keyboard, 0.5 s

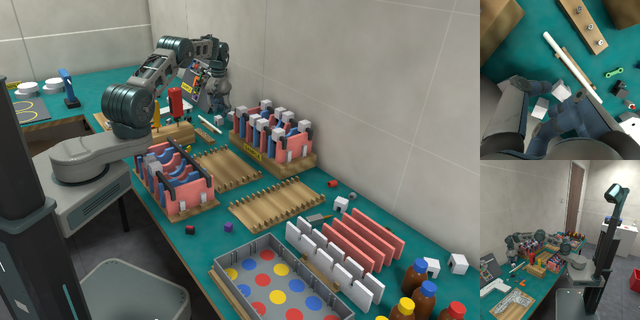R -85 636 1427, 0 100 0, -62 0 79, 46, tips 0 -33 157, -14 0 132, 0 32 158, 23 0 97. Base. Camera 699, 0 53 85, 100 -1 0

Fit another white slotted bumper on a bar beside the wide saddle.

> a2 f27 w3 x1
